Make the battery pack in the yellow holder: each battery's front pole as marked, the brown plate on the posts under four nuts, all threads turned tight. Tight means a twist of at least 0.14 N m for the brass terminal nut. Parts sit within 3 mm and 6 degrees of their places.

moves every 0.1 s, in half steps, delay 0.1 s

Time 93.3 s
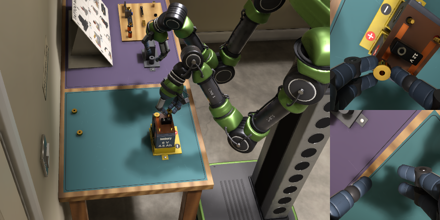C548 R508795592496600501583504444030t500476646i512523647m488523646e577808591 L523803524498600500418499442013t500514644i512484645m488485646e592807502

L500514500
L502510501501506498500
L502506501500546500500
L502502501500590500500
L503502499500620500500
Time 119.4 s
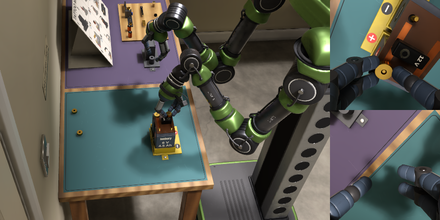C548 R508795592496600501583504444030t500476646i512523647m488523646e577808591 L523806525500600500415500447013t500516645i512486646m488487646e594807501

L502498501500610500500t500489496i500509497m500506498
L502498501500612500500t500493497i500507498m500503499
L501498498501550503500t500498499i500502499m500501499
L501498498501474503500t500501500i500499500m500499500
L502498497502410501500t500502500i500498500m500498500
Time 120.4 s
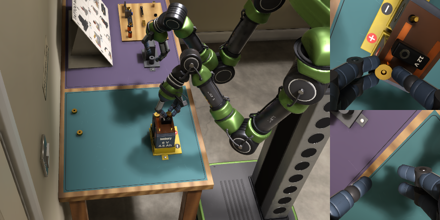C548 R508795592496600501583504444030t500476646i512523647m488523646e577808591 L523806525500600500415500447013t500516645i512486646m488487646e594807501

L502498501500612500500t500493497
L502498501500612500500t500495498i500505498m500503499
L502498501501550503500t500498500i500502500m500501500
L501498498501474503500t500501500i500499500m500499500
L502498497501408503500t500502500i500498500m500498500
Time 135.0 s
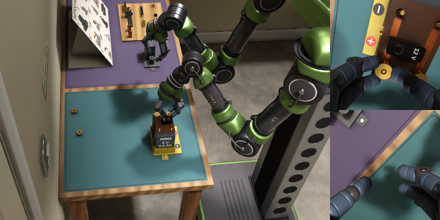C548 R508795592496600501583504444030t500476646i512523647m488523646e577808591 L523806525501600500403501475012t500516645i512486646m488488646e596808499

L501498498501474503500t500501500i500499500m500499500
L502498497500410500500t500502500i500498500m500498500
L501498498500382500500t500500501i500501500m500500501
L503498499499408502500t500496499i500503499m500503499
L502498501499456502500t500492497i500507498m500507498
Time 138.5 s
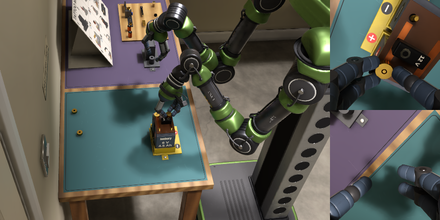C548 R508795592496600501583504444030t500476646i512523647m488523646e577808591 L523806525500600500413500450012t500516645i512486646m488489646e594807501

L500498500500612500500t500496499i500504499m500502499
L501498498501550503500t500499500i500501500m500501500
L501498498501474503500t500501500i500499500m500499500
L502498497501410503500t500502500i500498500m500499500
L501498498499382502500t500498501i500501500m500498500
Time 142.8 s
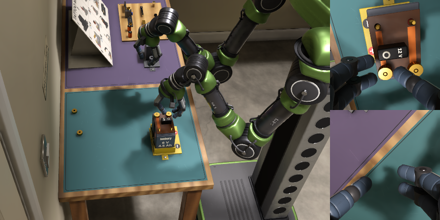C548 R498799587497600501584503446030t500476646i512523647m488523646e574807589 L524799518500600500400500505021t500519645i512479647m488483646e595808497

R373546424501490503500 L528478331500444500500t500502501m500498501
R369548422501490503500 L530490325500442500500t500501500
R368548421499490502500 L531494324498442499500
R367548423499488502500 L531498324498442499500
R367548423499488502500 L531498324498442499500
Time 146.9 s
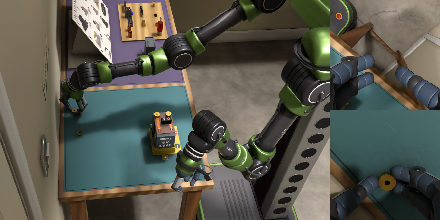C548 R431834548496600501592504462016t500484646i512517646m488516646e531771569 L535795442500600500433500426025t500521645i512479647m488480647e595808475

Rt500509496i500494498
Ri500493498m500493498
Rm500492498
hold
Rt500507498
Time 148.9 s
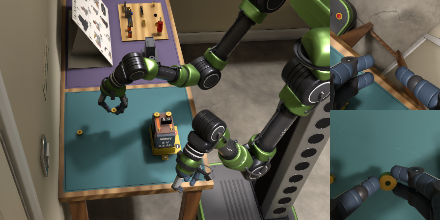C548 R474810529497600501600503508012t500486645i512515646m488515646e559796569 L535795442500600500433500426025t500521645i512479647m488480647e595808475

R653436439500456496500
R654436437500454496500
R654440437500454496500
R653454439499456497500
R647474442499458497500
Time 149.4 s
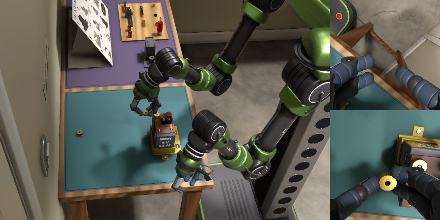C548 R504798517498600501593501538012t500486645i512515646m488515646e570800565 L535795442500600500433500426025t500521645i512479647m488480647e595808475

R614500455499466497500
R574522471499474497500
R538526487499484497500
hold
hold
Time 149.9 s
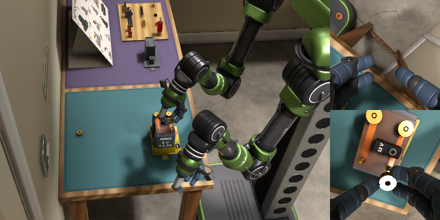C548 R525797509499600501582500557012t500486645i512515646m488515646e578803565 L535795442500600500433500426025t500521645i512479647m488480647e595808475

hold
R502500501
Rm500492496
hold
hold
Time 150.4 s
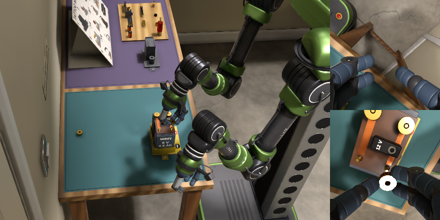C548 R525798508500600500581500558012t500486645i512515646m488515646e579803565 L535795442500600500433500426025t500521645i512479647m488480647e595808475

R501504503
R501508503
R501516503
R501520503
R501522503
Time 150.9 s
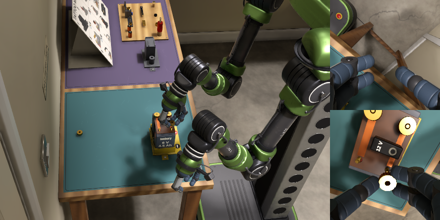C548 R525800508500600500581500558012t500486645i512515646m488515646e579804566 L535795442500600500433500426025t500521645i512479647m488480647e595808475

R501522503
R501522503
R501520503
R502514501
R503510502500508500500
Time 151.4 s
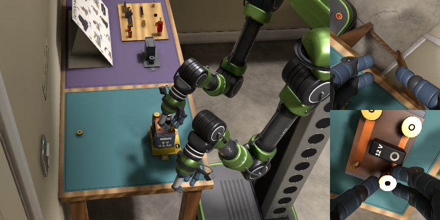C548 R525804508500600500581500558012t500486645i512515646m488515645e581805568 L535795442500600500433500426025t500521645i512479647m488480647e595808475

R502506504500546500500
R501504505500592500500
R501500505500626500500
R502500504500638500500
R502498504501612503500
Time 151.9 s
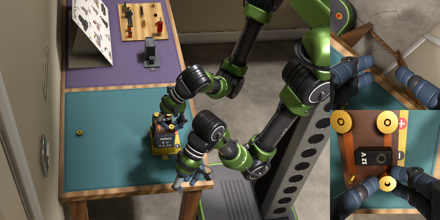C548 R525806509501600500599499515012t500486645i512514646m488515645e582805566 L535795442500600500433500426025t500521645i512479647m488480647e595808475

R502498504501578503500
R502498504501542503500
hold
hold
hold
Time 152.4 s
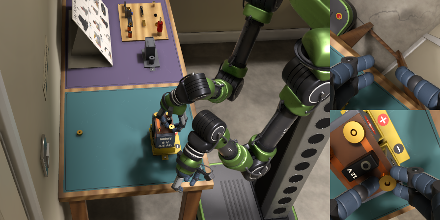C548 R525806509500600500596500471012t500486645i512514646m488515645e581802561 L535795442500600500433500426025t500521645i512479647m488480647e595808475

hold
R502498501500490500500t500505498i500496498m500494498
R503498499500476500500t500502500i500499500m500498500
R503498499498438499500t500499500i500501500m500501500
R503498499498398499500t500498500i500502500m500502500
R503500499498370499500t500498500i500503500m500503500
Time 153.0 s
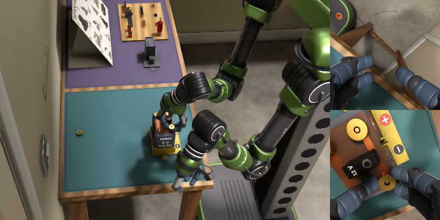C548 R525806509500600500599500483014t500484645i512516646m488516646e581803562 L535795442500600500433500426025t500521645i512479647m488480647e595808475

R503498499499364502500t500502499i500499500m500500501
R502498501498402503500t500508497i500495499m500495499
R502496501496454502500t500515494i500489497m500490497
R502498501497524501500t500519492i500486495m500486495
R502498504500578500500t500515494i500490496m500490496
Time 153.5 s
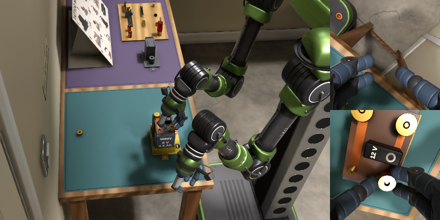C548 R525806508500600500585500553013t500485645i512515646m488515646e582805569 L535795442500600500433500426025t500521645i512479647m488480647e595808475

R502498504500618500500t500513495i500491497m500491497
R502498504500632500500t500512495i500492497m500493497
R503496502501610503500t500511496i500493498m500493498
R503496502501574503500t500508497i500495498m500495498
R502496501501534503500t500503499i500498499m500498499
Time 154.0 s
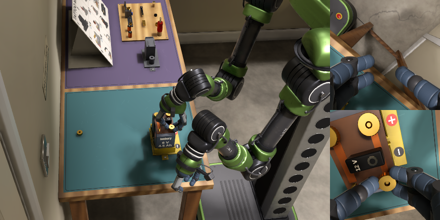C548 R525806509501600500600499490012t500485645i512514646m488515646e581803563 L535795442500600500433500426025t500521645i512479647m488480647e595808475

R502498501500500500500t500499500i500501500m500501500
R502498501500450500500t500498500i500502500m500502500
R502498501500404500500t500498500i500502500m500502500
R502500501500372500500m500502500
R502498501497366501500i500499501m500498501
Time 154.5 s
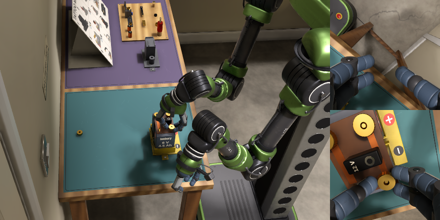C548 R525806509501600501600499498017t500482645i512516646m488517646e582803563 L535795442500600500433500426025t500521645i512479647m488480647e595808475

R502498501496402502500t500507498i500495499m500495499
R502496501496456502500t500516493i500489496m500488496
R502498501499524502500t500522490i500484493m500484493
R502498501500578500500t500518492i500487494m500486494
R503498502500618500500t500515494i500489496m500487495
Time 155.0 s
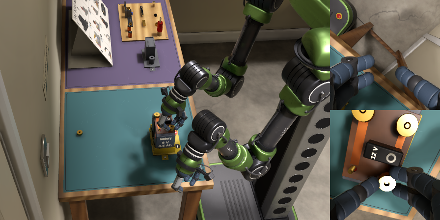C548 R525806508500600500587500550011t500486644i512513645m488515646e582805568 L535795442500600500433500426025t500521645i512479647m488480647e595808475

R502496504499632502500t500514494m500488495
R503496502501610503500t500513495i500491497m500489496
R502496501501574503500t500510496i500493498m500492497
R502496501501534503500t500504499i500498499m500497499
R502498501499500502500t500499500i500500499m500501500
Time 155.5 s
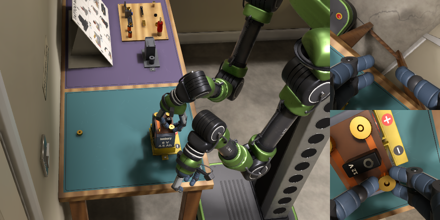C548 R525806509501600500598500478012t500485644i512514646m488515646e581803561 L535795442500600500433500426025t500521645i512479647m488480647e595808475

R502498501500450500500t500498500i500502500m500502500
R502498501500404500500
R502498501500372500500
R503498499497366501500t500498501i500502501m500498501
R503498499497402501500t500507498i500495499m500495499
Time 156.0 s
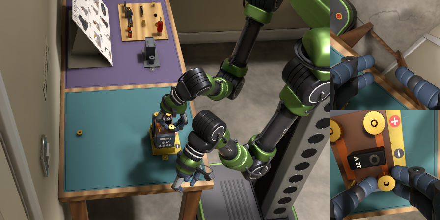C548 R525806509501600501599499516017t500482644i512516646m488517646e582804565 L535795442500600500433500426025t500521645i512479647m488480647e595808475

R500496500496456502500t500516494i500488496m500488496
R501498503499524502500t500523489i500482493m500483493
R501498503500578500500t500518491i500486494m500486494
R502498504500618500500t500516493i500487495
R502498504499632502500t500514494i500490496m500487495
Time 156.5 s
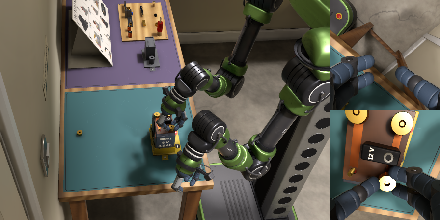C548 R525806508501600500592499539011t500486644i512513645m488514646e582805567 L535795442500600500433500426025t500521645i512479647m488480647e595808475

R503496502501610503500t500513495m500488496
R502496501501574503500t500512495i500491497m500489496
R502496501501540503500i500492497m500490496
Rt500511496
Rt500510496i500493497m500491496
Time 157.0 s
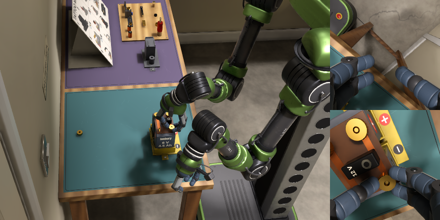C548 R525806509500600500597500476011t500485644i512513646m488514646e581802561 L535795442500600500433500426025t500521645i512479647m488480647e595808475

Rm500491497
R502498501500502500500t500506498i500496499m500495498
Rm500494498
R502498501500500500500t500505499i500496499m500495499
R502498501500494500500t500502499i500498499m500498499
R500498500500480500500t500500499i500501500m500501500
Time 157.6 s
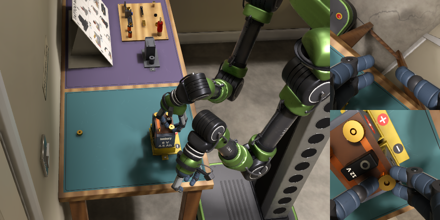C548 R525806509500600500596500473013t500484645i512514646m488515646e581802561 L535795442500600500433500426025t500521645i512479647m488480647e595808475

R501498498500442500500t500498500i500502500m500502500
R503498499500400500500m500502500
R503500499498370499500t500499500
R502498501497364501500t500502501i500501500m500499500
R502498501496402502500t500506498i500495498m500495498
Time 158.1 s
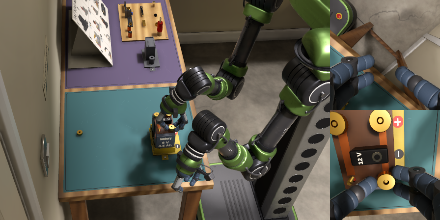C548 R526806508501600501597499526017t500482645i512517646m488517646e582804565 L535795441500600500433500426025t500521645i512479647m488480647e595808475

R502498501496456502500t500515494i500487496m500488496
R501498503499524502500t500517492i500485495m500486495
R501498503500578500500t500514494i500487496m500489496
R501498503500618500500
R500498504500632500500t500512495i500489496m500491497
